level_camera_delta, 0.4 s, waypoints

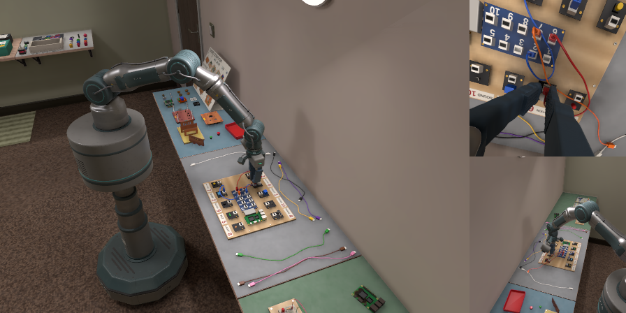R 60 1009 1231, 0 100 0, -35 0 94, 13. Base. Camera 1063, -2 58 81, 100 3 0

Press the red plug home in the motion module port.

R499518498500500500500 B500500500
